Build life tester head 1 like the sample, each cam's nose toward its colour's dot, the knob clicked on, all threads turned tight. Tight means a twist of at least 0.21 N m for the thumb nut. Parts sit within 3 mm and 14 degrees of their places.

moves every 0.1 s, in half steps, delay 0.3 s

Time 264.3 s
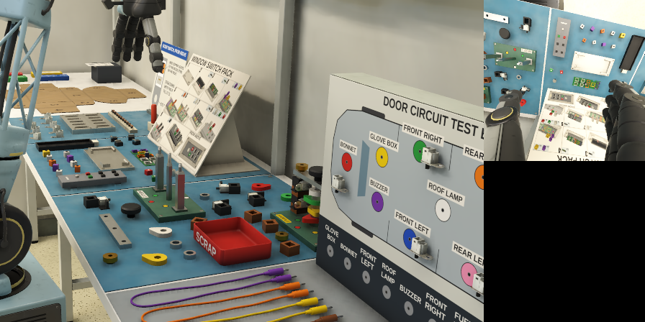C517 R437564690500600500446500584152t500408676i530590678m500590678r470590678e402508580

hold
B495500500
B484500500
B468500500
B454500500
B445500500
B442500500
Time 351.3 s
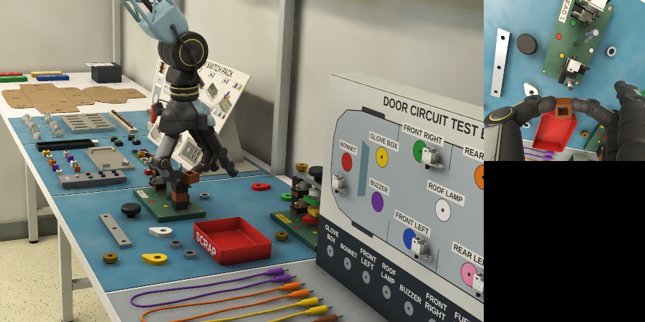C517 R473611611506600503579494560021t500475657i530599675m500520659r470603673e397463564

R491492518498516502500
R496498508500508502500
R498500502
hold
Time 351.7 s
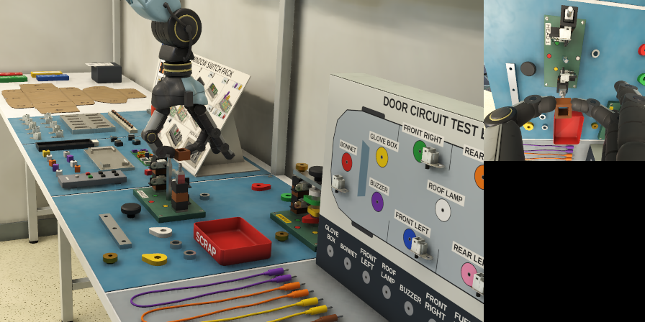C517 R469605617505600500590495543021t500475657i530599675m500520659r470603673e392462567

hold
hold
hold
R500510500500504500500
R498522502498508500500
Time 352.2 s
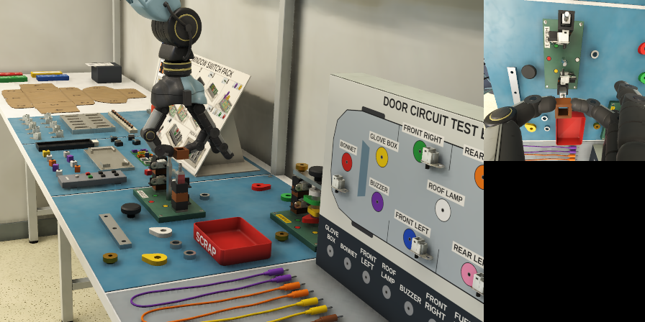C517 R469605617504600501591496542021t500475657i530599675m500520659r470603673e392462567

R498534502
R500536502
R500532500
R500526500
R500524500502500498500
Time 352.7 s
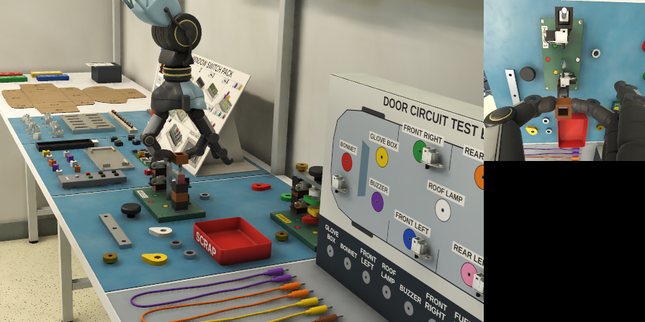C517 R468611618504600500592496539021t500475657i530599675m500520659r470603673e395465570

R500526500
R500524500
R500522500
hold
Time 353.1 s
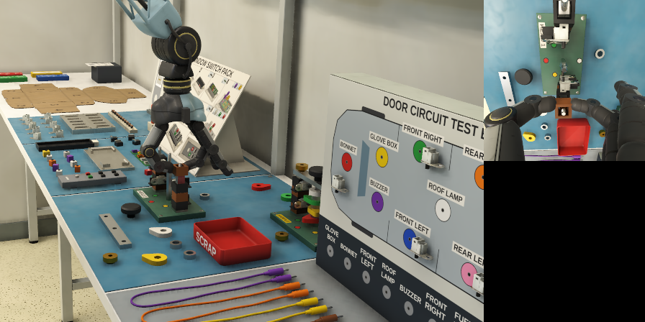C517 R469616618505600500592496539021t500475657i530599675m500520659r470603673e397466572

hold
hold
R500502500
hold
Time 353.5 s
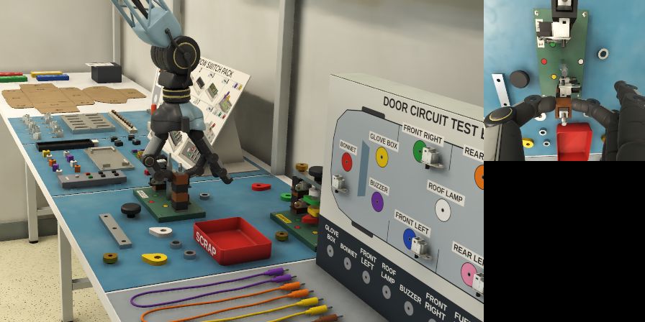C517 R469620618505600500592495539021t500475657i530599675m500520659r470603673e398467573

hold
Rt500507497m500488495r500503498
Rt500499500m500499500r500501500
Rm500500501
Rm500501500
Rt500499500
Ri500502499m500501499
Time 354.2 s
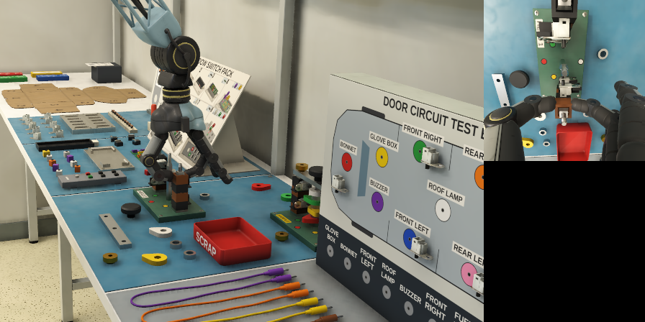C517 R469620618505600501592495539023t500474657i530599675m500520659r470603674e398467573

Rt500495500i500505497m500505499r500503498
Rt500490502i500515491m500511500r500512492
Rt500490501i500519488m500512500r500513491
Rt500495501m500507501r500511492
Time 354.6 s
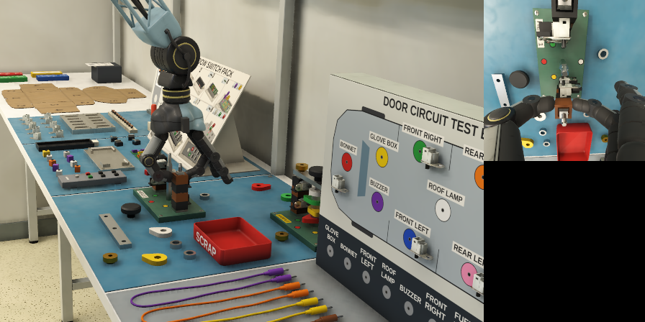C517 R469620618505600500592495539027t500472657i530600674m500523659r470604673e399467573

Rt500499500i500511491r500507494
Ri500508493
Rr500506495
Rt500501500
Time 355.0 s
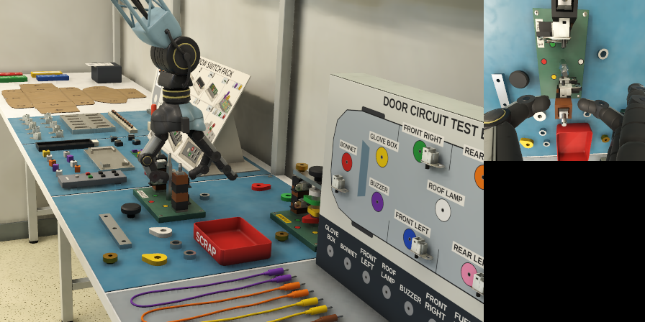C517 R469620618505600500592495539045t500464658i530618663m500533660r470615665e399467573

hold
Ri500501499r500505496
Rr500505496
R500498500r500505496
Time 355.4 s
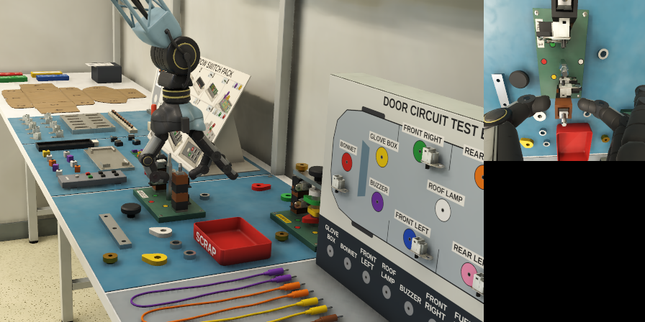C517 R469620618505600500592495539044t500465658i530624658m500533660r470617664e399467573

R500492500r500505495
R500484500
R500476502500498500500r500504496
R502470506500492500500
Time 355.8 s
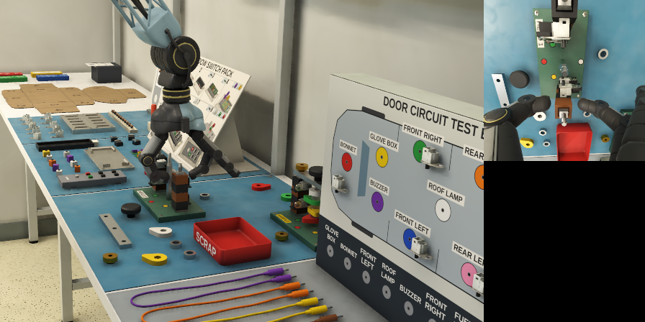C517 R469619618505600500592495539044t500465658i530624657m500533660r470621660e398467573

R509466520500472502500r500505496
R520466539500442502500r500505496
R527472557498418502500
R529480565498408502500r500501499
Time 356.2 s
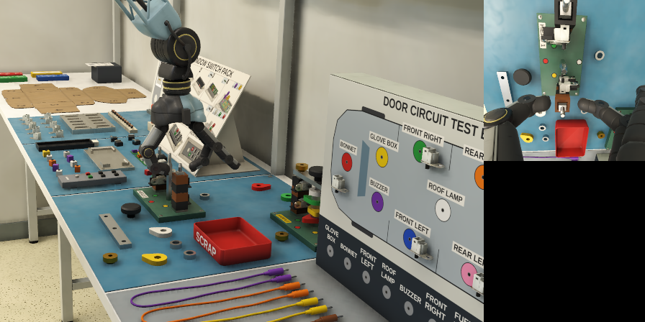C517 R469614619505600501588495546044t500465658i530624657m500533660r470621660e397466570

R529506565500406502500r500501499
R529548563500408502500
R527578559500416502500
R523588555500424502500
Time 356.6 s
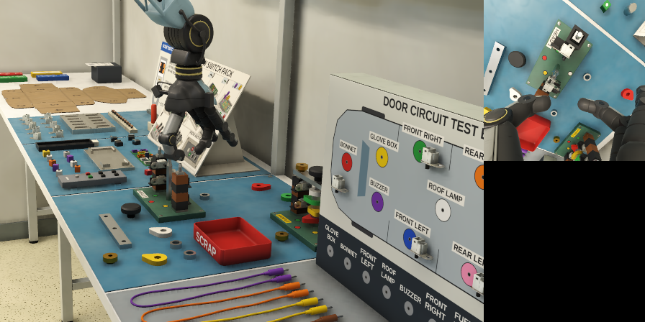C517 R475610632502600502544497590044t500465658i530624657m500533660r470623658e405470571

R518576541502438500500
R513556529502456500500
R509536520502472500500
R505522514502482498500
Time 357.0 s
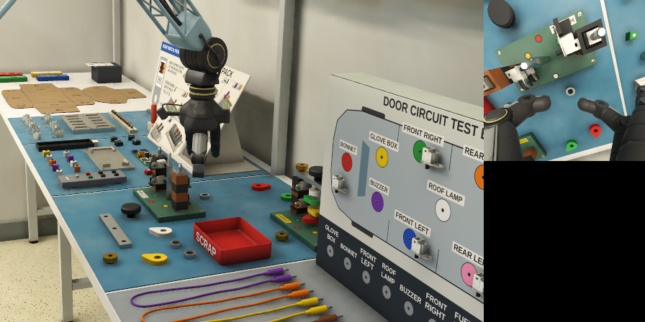C517 R480626643499600501490498599044t500465658i530624657m500533660r470623658e420482577

R502512506500490498500
R500504502
hold
hold
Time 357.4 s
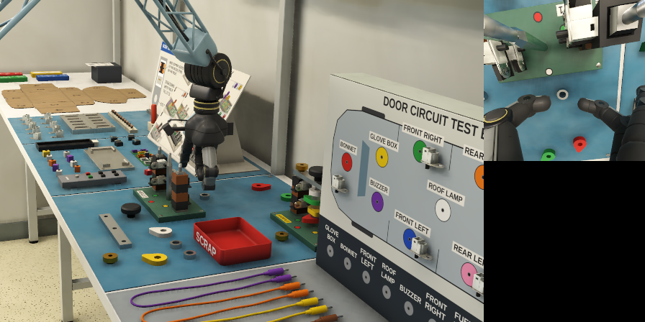C517 R481632646500600502474498597044t500465658i530624657m500533660r470623658e425487578

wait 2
R502512498t500505500m500496500
R502524496t500507500m500495500
R502532496t500506500m500495500
R502528498t500504500m500495500
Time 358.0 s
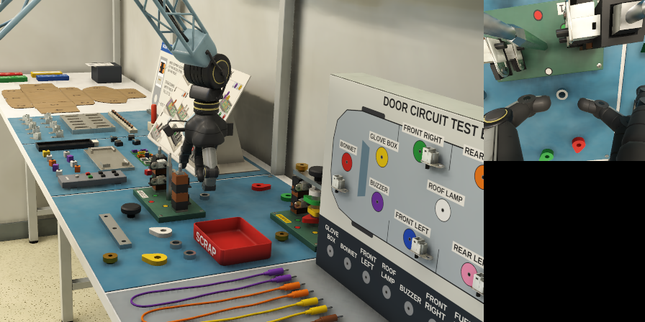C517 R481633646500600502474498597043t500466658i530624657m500532660r470623658e425487579

R500522500t500503500m500495500
R500514500m500495500
Rt500503500m500495500
Rt500503500m500495500
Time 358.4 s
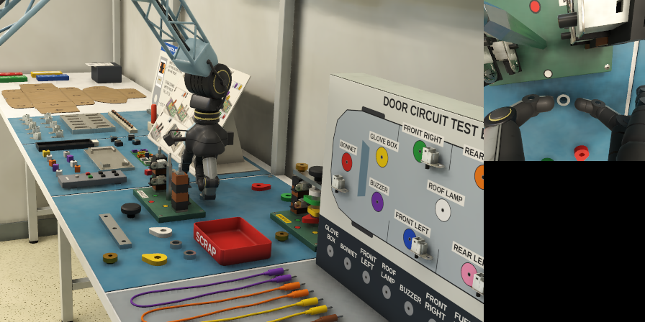C517 R482639646500600502474498597031t500472658i530624657m500526660r470623658e427490580

R500500500t500504500m500495500
Rm500495500
Rt500504499m500495500
Rt500500499m500499500
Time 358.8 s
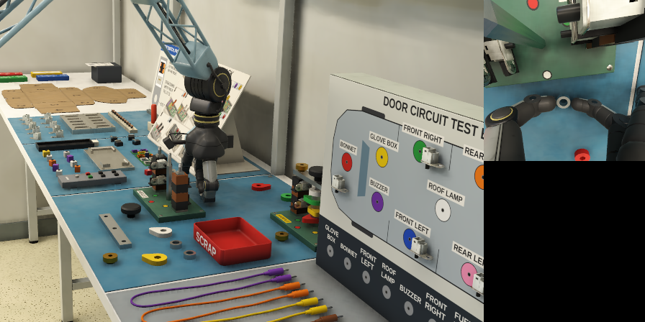C517 R482639646500600502474498597022t500475659i530624657m500520660r470623658e428491580

Rt500504497i500497503m500492496r500499500
Rt500509494i500493506m500484490r500496503
Rt500513493m500479487r500492506
Ri500492506m500482490r500493505
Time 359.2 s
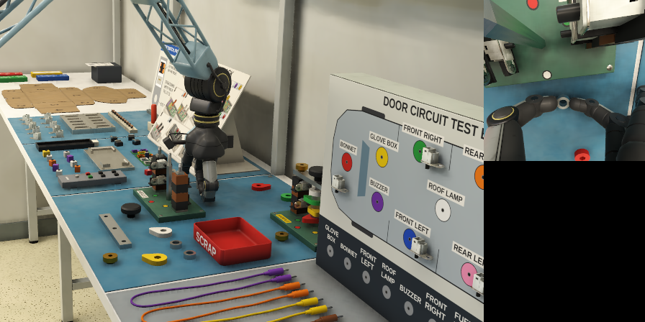C517 R482639646500600502474498597019t500476658i530624657m500518660r470623658e428491580

Rt500514494i500492506m500479489r500495503
Rt500515493i500492506m500479488r500497502
R500502498i500492505m500478488r500497502
R500494498i500492505m500478487
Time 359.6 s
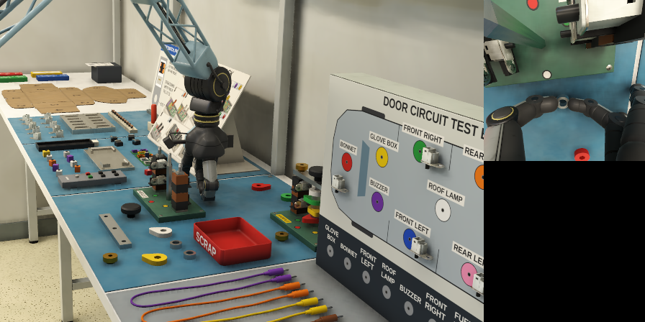C517 R481639646500600502474498597015t500477657i530615664m500515659r470611668e427490580

R500482498i500492505
R498464496498496500500i500492505m500478486
R494446496498488500500i500492505
R486420491498470500500
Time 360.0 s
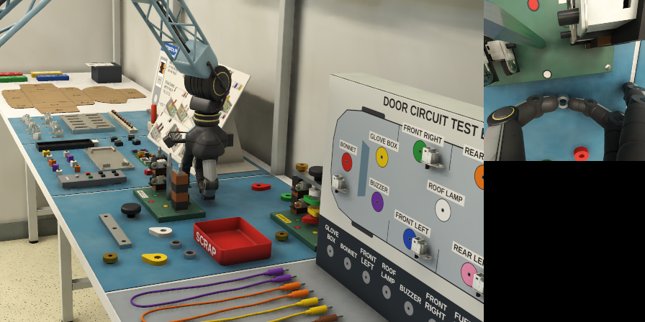C517 R482637646500600502474498597014t500478658i530606671m500516660r470606672e427489579

R477398483498454500500
R471386479498444500500
R467390478498438500500
R461420474498424500500e457452448
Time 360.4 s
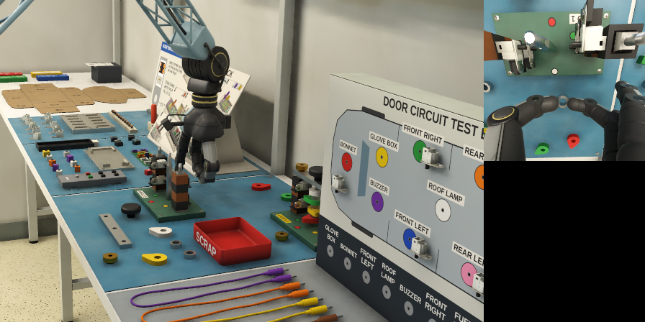C517 R479622644500600501456499590014t500478658i530599675m500515660r470604673e421481572

R454452468498412498500
R450482464498406498500
R452494466498410498500
R461498472500424500500
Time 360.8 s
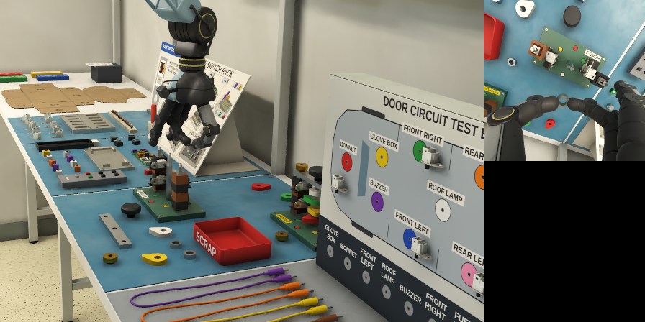C517 R471605638501600500416501554014t500478658i530598675m500515660r470604673e412471561

R471500479500444500500
R481500487500462500500
R488500493500476500500
R494500496
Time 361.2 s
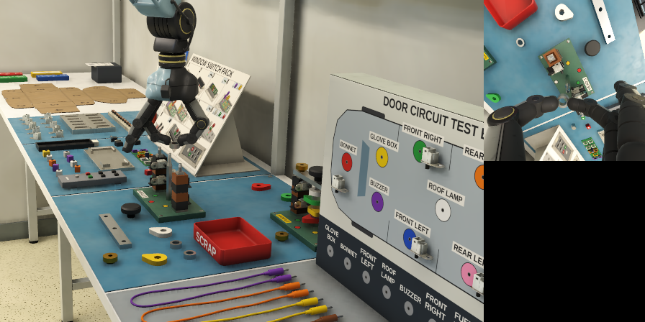C517 R462604632503600501400503502014t500478658i530598675m500515660r470604673e409467553

R498500498
hold
R500500500500500500500
hold
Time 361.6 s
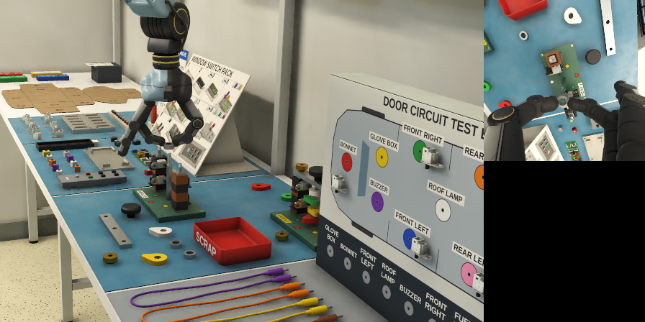C517 R461604631503600501400503491014t500478658i530598675m500515660r470604673e409466551

hold
R502510500490500498500
R504522498482500497500
R504534502486500497500
R502538500
R498534498
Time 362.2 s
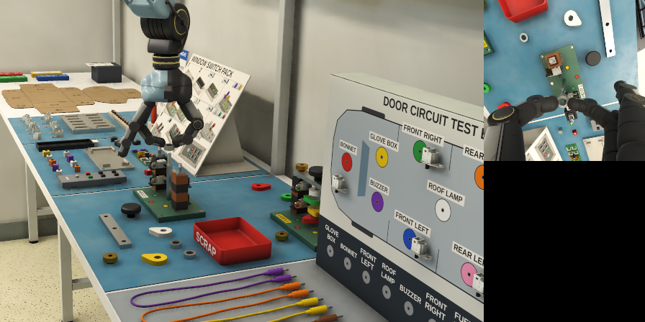C517 R461606631504600495401503490014t500478658i530598675m500515660r470604673e410468555

R498526500
R500522500
R500528498
R500544500
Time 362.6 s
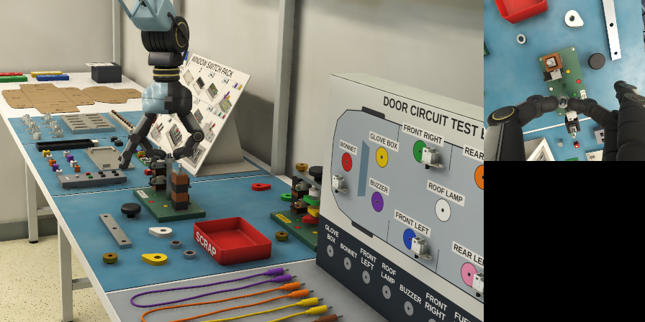C517 R461613631505600493401504491014t500478658i530598675m500515660r470604673e413471558

R500560500
R500570500
R500568500
R500550500
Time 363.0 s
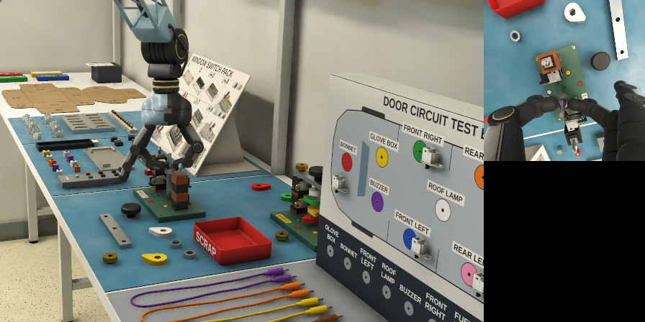C517 R461622631504600493401504491014t500478658i530598675m500515660r470604673e418474562

R500530498
R500512498
hold
hold
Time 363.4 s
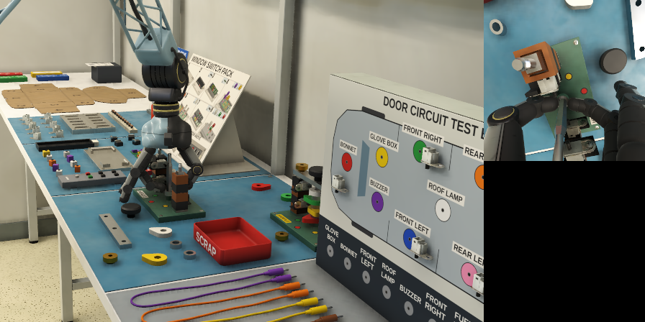C517 R461633631504600493401504491014t500478658i530598675m500515660r470604673e422479566

hold
R500500500
R500498500t500508496m500488494r500502499
Rt500500499m500499500r500501500
R500492500t500499500m500501500
R500484500
R500472500t500498500m500502500r500499501
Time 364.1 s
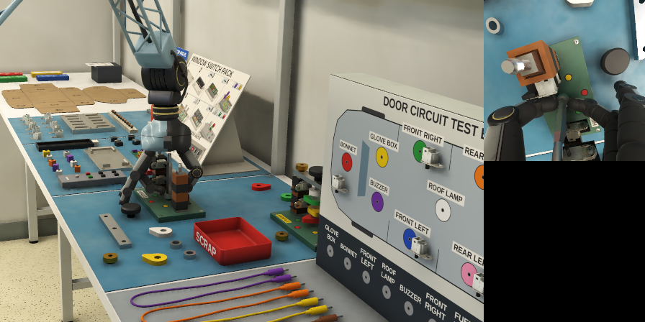C517 R461633631505600493401504491014t500478658i530598675m500515660r470605672e422479566

R500462500t500497500i500509495m500505500r500507496
R500440500t500495500i500514491m500508500r500513491
R502408502t500492500i500515491m500510500r500511493
R521398513500498500500t500490500i500513491m500511500r500509493
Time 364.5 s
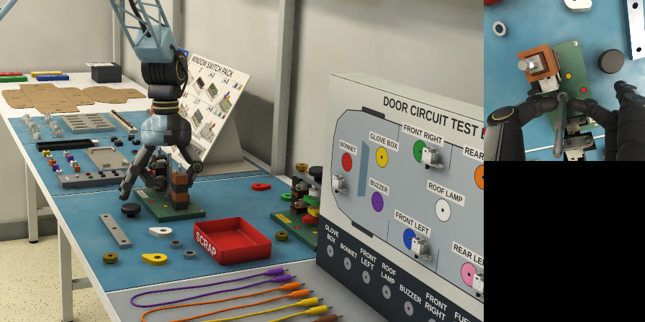C517 R461628631505600493401504491018t500476658i530599675m500517660r470605672e420477564

R552412534502496502500t500489501i500513490m500512500r500508493
R581446556502494504500t500488507i500507494m500512505r500509492
R599480565502494506500t500488512m500512510
R603510571504494504500t500487516i500505496m500512515
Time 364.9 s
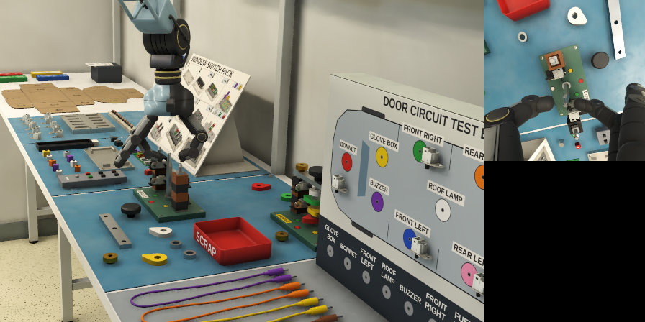C517 R466609634505600494401504489038t500468658i530616665m500529660r470617663e415472558

R603532571504494504500m500505510
R599546569504494502500t500496506i500505496m500504507
R597558567504494502500t500497503i500505496
R593564564504494502500t500501500
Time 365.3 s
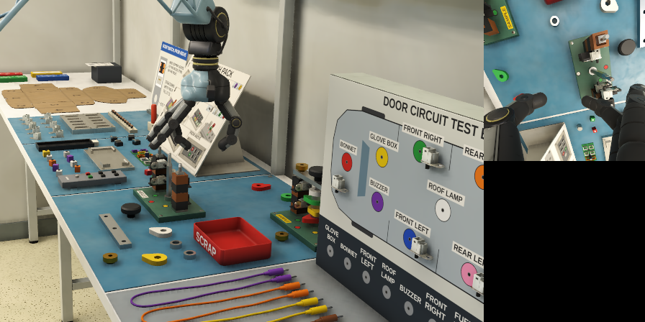C517 R486608648501600496401500485068t500453673i530620661m500544674r470624657e430485565

R589566560504494502500t500501499
R576560550504494500500t500503498i500502498
R558546539t500502498
R539530526504498498500t500501499
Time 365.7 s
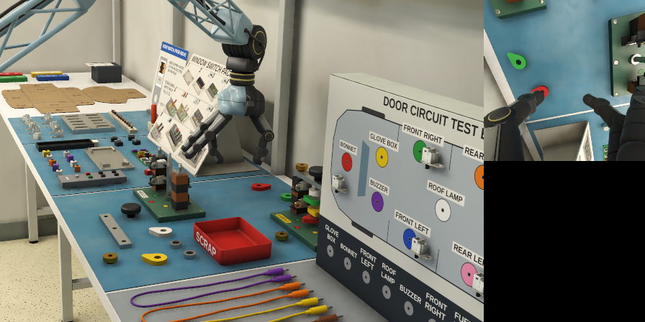C517 R505620661498600498402498481071t500451676i530623659m500545677r470624657e444507576

R525520517i500503497
R514514509502498500500
hold
hold
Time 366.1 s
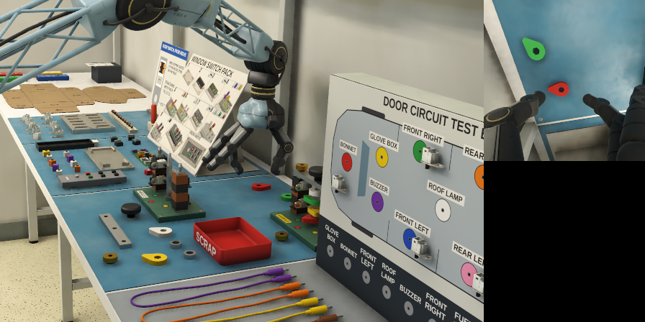C517 R514627668498600499402498479069t500453674i530623659m500545677r470624657e449519582

R500500500500500498500
hold
hold
R500500498
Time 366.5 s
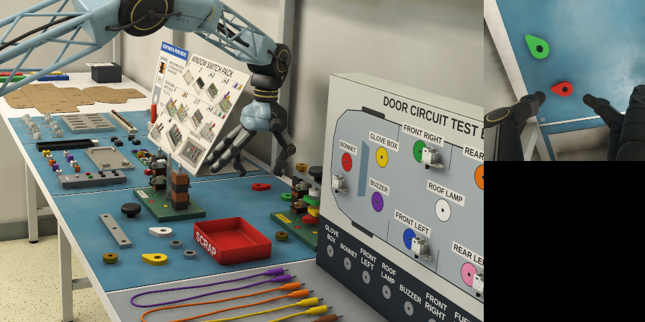C517 R515628668498600500402498478069t500453674i530622659m500545677r470624657e449520582

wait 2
R504512498t500503495i500502498m500497495
R506526496t500505493m500495493
R506538496t500505493m500495493
R502538498500498500500t500504492m500496492
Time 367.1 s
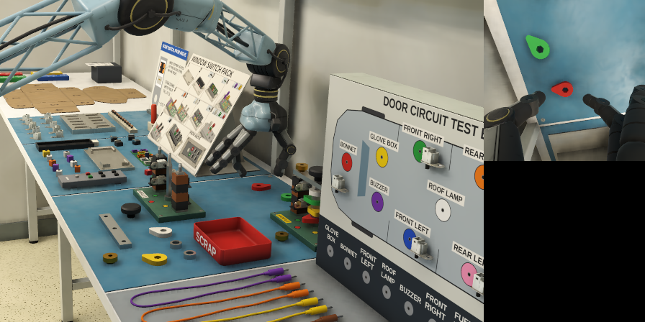C517 R515628668498600500402498478069t500453674i530622659m500545677r470624657e450520582

R500532500t500503494m500496493
R500526500t500502495m500496492
R500518500t500501497m500496494
R500512500t500501497m500496496
